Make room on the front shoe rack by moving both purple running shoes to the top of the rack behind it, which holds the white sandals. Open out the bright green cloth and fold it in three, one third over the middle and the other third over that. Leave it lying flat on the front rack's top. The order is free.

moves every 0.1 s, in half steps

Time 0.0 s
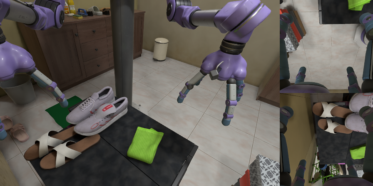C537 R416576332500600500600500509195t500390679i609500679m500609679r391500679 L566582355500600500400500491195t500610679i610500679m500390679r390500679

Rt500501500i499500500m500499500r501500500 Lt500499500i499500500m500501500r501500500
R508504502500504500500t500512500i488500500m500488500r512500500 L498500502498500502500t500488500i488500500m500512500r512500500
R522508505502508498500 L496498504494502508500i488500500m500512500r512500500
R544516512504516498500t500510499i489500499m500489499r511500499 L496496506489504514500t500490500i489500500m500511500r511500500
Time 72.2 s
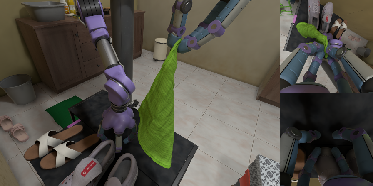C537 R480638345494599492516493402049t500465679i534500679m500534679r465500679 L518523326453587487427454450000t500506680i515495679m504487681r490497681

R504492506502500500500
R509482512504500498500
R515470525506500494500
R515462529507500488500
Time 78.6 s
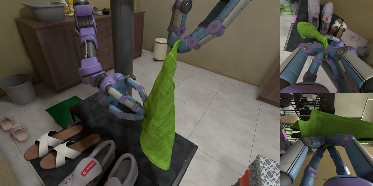C537 R503581333574509434458429443007t500487680i516499680m499514680r486502681 L518523326453587487427454450000t500506680i515495679m504487681r490497681

Rt500505499i493501499m501492499
Rt500502498i492501499m501490500
Ri491502498m501489499
Ri488502499m501495496
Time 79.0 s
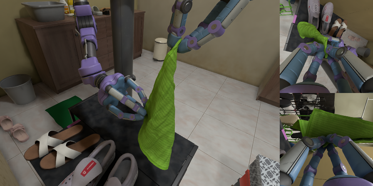C537 R503581333574509434458429443004t500487681i515497683m499511684r485501681 L518523326453587487427454450000t500506680i515495679m504487681r490497681

Rt500504498i487503498m501494496
Rt500514493i479503487m502478489r518499490
Rt500523486i467503474m502463478r531499480
Rt500529480i458503463m503453467r540498470
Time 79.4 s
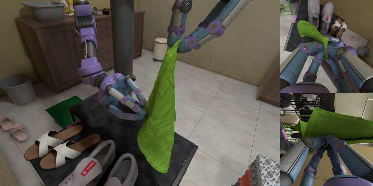C537 R503581333574509434458429443002t500488680i511496683m498509683r486502680 L518523326453587487427454450000t500506680i515495679m504487681r490497681

Ri459504466
Rr538499471
Rt500528481
hold
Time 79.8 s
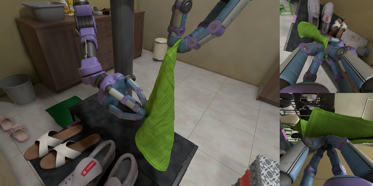C537 R503581333574509434458429443001t500489680i511497682m498509683r487501680 L518523326453587487427454450000t500506680i515495679m504487681r490497681

hold
hold
hold
hold
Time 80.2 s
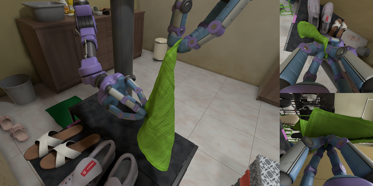C537 R503581333574509434458429443001t500489680i511497682m498509683r487501680 L518523326453587487427454450000t500506680i515495679m504487681r490497681

hold
hold
R500494508502498502500 L504502506498504498500
R497488518506494504500 L505506514494510498500
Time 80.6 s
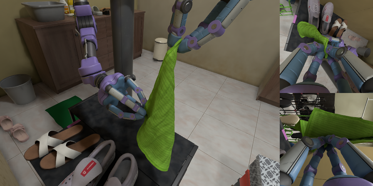C537 R503580334575510434459429443001t500489680i511497682m498509683r487501680 L519523327454588487426454451000t500506680i515495679m504487681r490497681

R493482532512492509500 L507512524488518495500
R488476542514490511500 L511518530484526495500
R488472550515488513500 L511520534482528493500
R490472550515488513500 L512520537482530493500
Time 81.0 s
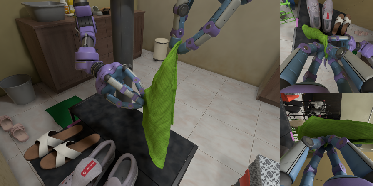C537 R501576343578521441468433433001t500489680i511496682m498509683r487501680 L521526333455588485418452469000t500506680i515495679m504487681r490497681

R490470550515488515500 L510520536482530493500
R490472552517486515500 L512518537482530493500
R490470552517486513500 L512520537482530493500
R488470552517486513500 L512520539482530493500
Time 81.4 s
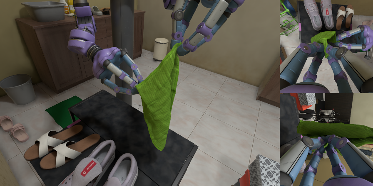C537 R499570354579536451481439423001t500489680i511496682m498509683r487501680 L523530340456588482411454495000t500506680i515495679m503487681r490497681

R490470552517486515500 L512520539482532493500
R490472550517486515500 L512518537482530493500
R492472550517486513500 L512520535482530493500
R492470552515486513500 L510520536482530493500
